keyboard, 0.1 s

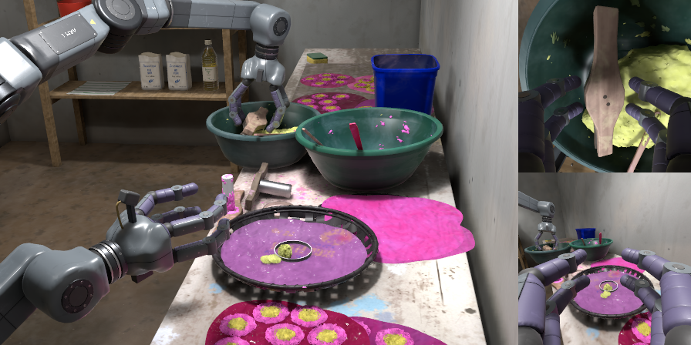R -104 453 933, 67 -6 74, 74 0 -67, 48, tips 22 -34 176, 22 34 175, -22 34 176, -22 -33 176. L -29 542 1637, -18 98 5, 96 19 -21, 67, tips 22 43 176, 22 -43 176, -22 -43 176, -22 43 176. Camera 1380, -2 39 92, 100 4 0

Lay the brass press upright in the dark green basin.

R> x1 L> x10
